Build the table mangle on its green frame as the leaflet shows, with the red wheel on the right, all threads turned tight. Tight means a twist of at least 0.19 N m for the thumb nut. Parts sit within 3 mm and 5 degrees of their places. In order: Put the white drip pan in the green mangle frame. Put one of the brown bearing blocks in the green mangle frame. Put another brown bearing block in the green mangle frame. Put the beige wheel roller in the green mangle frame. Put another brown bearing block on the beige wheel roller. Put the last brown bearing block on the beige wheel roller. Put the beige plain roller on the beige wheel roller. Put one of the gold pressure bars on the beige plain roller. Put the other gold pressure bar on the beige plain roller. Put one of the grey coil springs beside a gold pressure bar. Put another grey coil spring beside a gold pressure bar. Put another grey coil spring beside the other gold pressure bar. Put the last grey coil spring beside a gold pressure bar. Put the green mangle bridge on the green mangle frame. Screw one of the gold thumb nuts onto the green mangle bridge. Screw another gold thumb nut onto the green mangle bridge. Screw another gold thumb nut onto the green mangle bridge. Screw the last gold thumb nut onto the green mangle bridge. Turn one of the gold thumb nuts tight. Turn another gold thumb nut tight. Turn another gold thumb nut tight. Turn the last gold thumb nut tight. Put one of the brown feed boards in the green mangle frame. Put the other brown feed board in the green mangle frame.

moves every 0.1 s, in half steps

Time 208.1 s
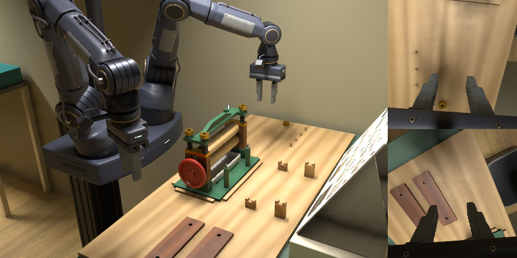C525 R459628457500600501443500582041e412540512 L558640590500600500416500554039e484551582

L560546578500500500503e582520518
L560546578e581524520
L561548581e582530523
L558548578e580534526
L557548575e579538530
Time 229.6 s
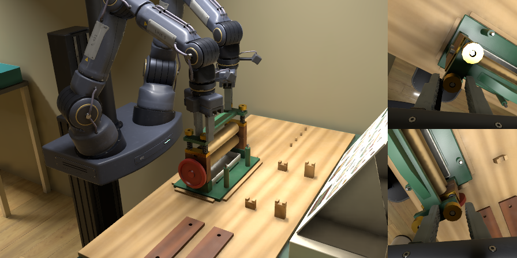C525 R501631507500600500567500426036e446544555 L522631562500600499495499400036e484537621

R497498501500388500500 L497500501500388500500
R498498499500392500500 L498500499500390500500
R499500502500392500500 L499498502499390502500
R499498502500392500500 L499498502499392502500e475500476
R497498501500390500500 L497500501502390501500
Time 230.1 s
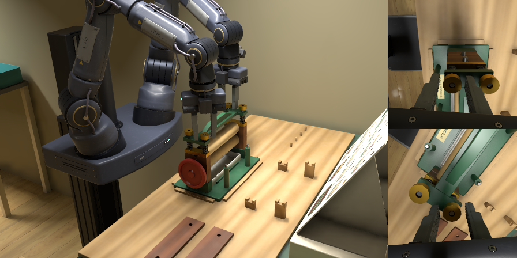C525 R502631507500600500597500523036e439540542 L522632562500600499585500447036e478536615

R498498499500392500500 L496498498500392500500
R497500501500392500500e489498469 L499498502500392500500e471502472
R499498502500390500500 L499500502500390500500
R497498501500392500500 L497500501500392500500
R497498501499392502500 L497498501499392502500e467508461
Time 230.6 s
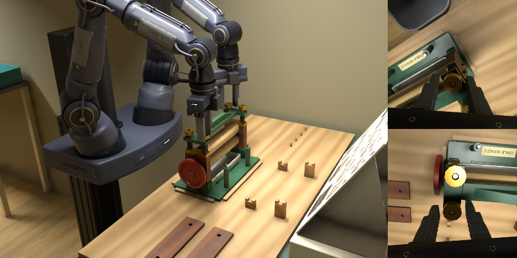C525 R501631507500600500530500595036e435539532 L522632562501600499589500546036e469537608

R497500501499390502500 L497498501499390502500
R499500502500390500500 L499498502500390500500
R499498502500392500500 L499500502502392501500e462518451
R497498501500390500500 L497500501499392502500
R497498501500390500500 L497500501499390502500
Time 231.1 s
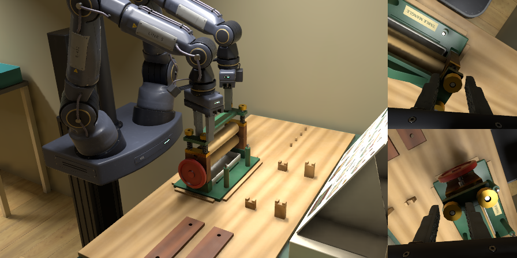C525 R501631507500600500432500573036e432540524 L522632562500600499504501600036e459541596

R499498502500392500500e496504483 L499498502500392500500e463530445
R499500502500388500500 L499498502500390500500
R499500502500390500500 L499500502500390500500
R499498502500390500500 L499500502499388502500
R499498502500390500500 L499500502499390502500e474544445
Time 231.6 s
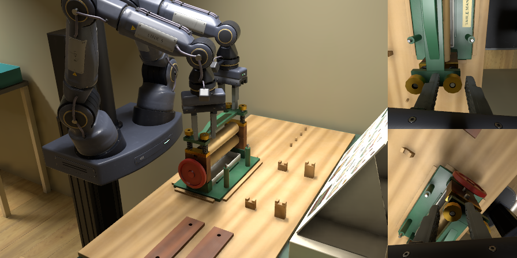C525 R501631507500600500401500489036e431541518 L522632562500600499422501562036e450549582

R499498502500416500500 L499500502500416500500
R497498501500460500500 L499500502500460500500
L498498504
hold
R498498504500500500476 L498498504500502500476
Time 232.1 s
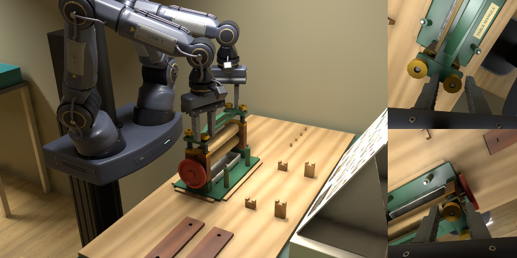C525 R501631507500600500418500443036e430541516 L522631562500600499402500518036e447554576

R499500502
hold
hold
hold
hold
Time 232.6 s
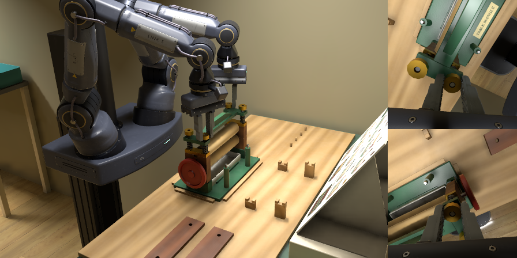C525 R502631507500600500418500443023e430542516 L522631562500600499402500518023e447554576

R497498501500526500500 L499500502500524500500
R497498501498570499500 L499500502500568500500
R499498502498600499500e507494523 L499500502501600498500
R498498504500610500500 L499500502501612498500
R498498504500612500500 L499500502500612500500e531466548
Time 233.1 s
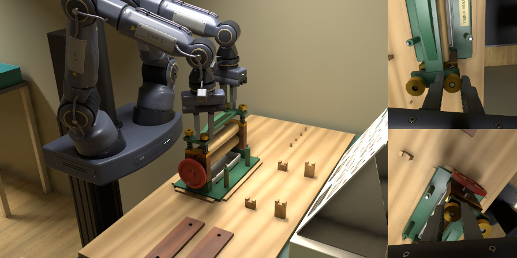C525 R501631507500600500400500495023e431540520 L522631562500600500426500567023e452547585

R499498502500610500500 L499500502498608499500
R499498502500610500500 L499500502498608499500
R499498502500612500500 L499500502500612500500e539474550
R499498502500608500500e511496529 L499500502500608500500
R499498502500610500500 L499500502498610499500
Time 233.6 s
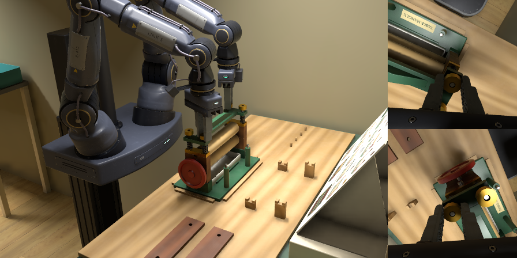C525 R501631507500600500455500589023e433539526 L522632562500600500531500595023e462539599

R499498502500610500500 L497500501498608499500
R499498502500608500500 L497500501500608500500e536490537
R500498500500610500500 L497500501500610500500
R500498500500608500500 L497500501500608500500
R500498500498612499500e518502538 L497500501500612500500e532496527
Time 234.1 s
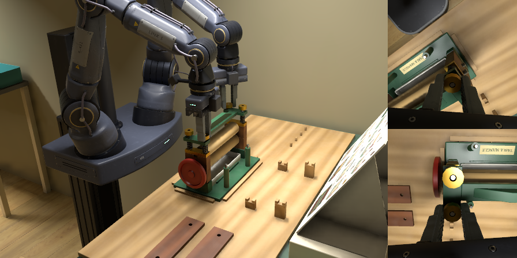C525 R501631507500600500554500584023e436539534 L522632562500600500598500520023e472536610

R500498500498610499500 L497500501500608500500
R500498500498610499500 L497500501500610500500
R500498500500610500500 L497500501500610500500
R498498499500610500500e526510546 L497500501500610500500e521502518
R498498499498612499500 L497500501498612499500
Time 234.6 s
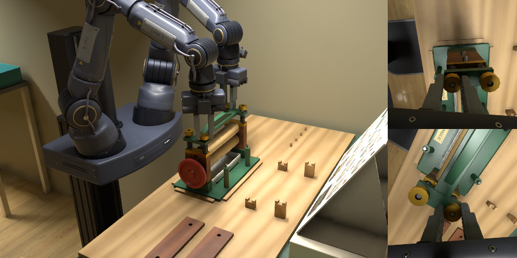C525 R501631507500600500600500496023e441540545 L522632562500600500567500426023e479536617

R498498499497612501500 L497500501498612499500
R498498499500610500500 L497500501498610499500
R498498499500608500500 L497500501498608499500e515502511
R498498499497608501500 L497500501498608499500
R498498499497610501500 L497500501498610499500
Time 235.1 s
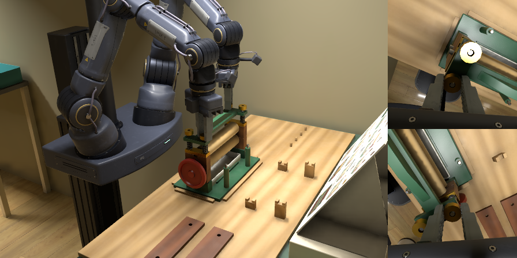C525 R502632507500600500546500411023e448545557 L522632562500600500469500405023e485537621

R497498501500610500500 L497500501498610499500
R497498501500586500500 L497500501498584499500
R497498501500538500500 L497500501500538500500
L497500501500512500500
hold
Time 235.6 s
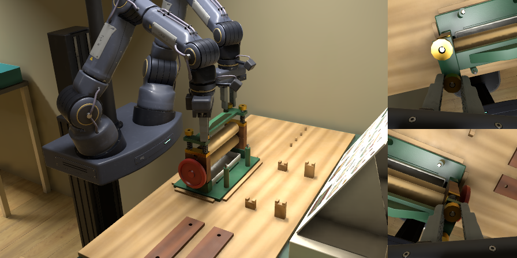C525 R502632507500600500488500401023e453549564 L522632562500600499421500439023e488538623

R497498501500500500500
R497498501500500500513 L497500501500498500513
hold
hold
hold
hold
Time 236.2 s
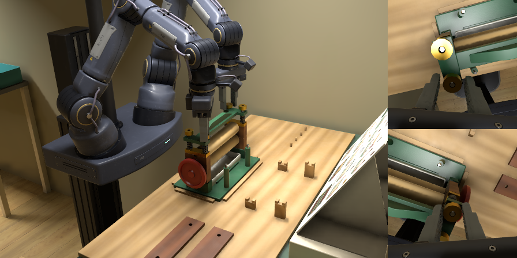C525 R502632507500600500488500401027e453549564 L522632562500600500421500438034e488538623

hold
R498498499500476500500e499498497 L500498500500476500500
R497500501500430500500 L498498499500432500500
R497500501500400500500 L497498501500400500500e481496488
R496498500500390500500 L496498500500390500500
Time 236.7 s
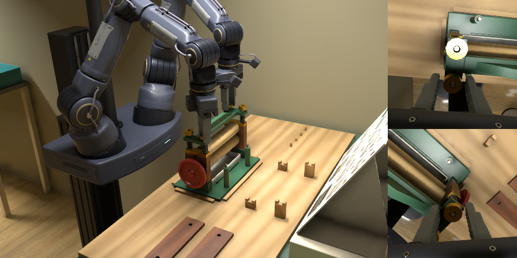C525 R502632507500600500533500405036e450546559 L522632562500600499456499410036e486537622

R498498499500392500500 L498498499500390500500
R498498499500392500500 L499500502500390500500
R497498501500392500500 L497500501500392500500e478496481
R497498501500390500500 L497498501500392500500
R497498501500390500500 L498498499500392500500
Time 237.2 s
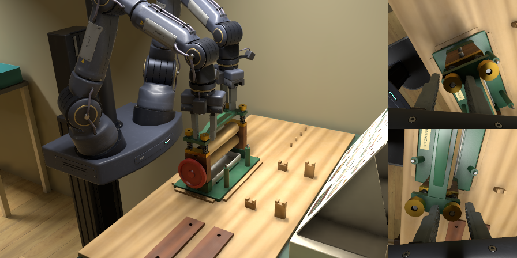C525 R501631507500600500598500481036e442541546 L522632562500600499555499417036e480536618

R499498502500392500500 L497500501500392500500e475500476
R497498501500390500500 L497498501500388500500
R497498501500392500500e487496466 L497498501499390502500
R497500501500390500500 L499498502499390502500
R499500502500392500500 L499500502502392501500e469504465
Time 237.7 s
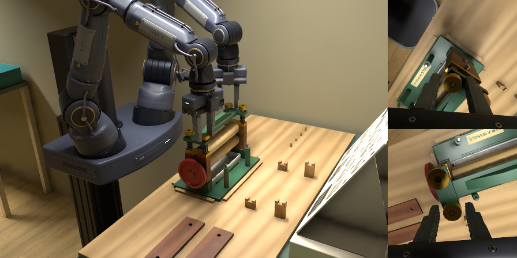C525 R501631507500600499566500575036e437539536 L522632562500600499600500506036e474536612

R497498501500390500500 L497500501502390501500
R498498499500392500500 L498498499500392500500e464508463
R497498501500392500500 L499498502500392500500
R499498502499390502500 L499500502499390502500e463514455
R499500502499390502500 L497500501499390502500
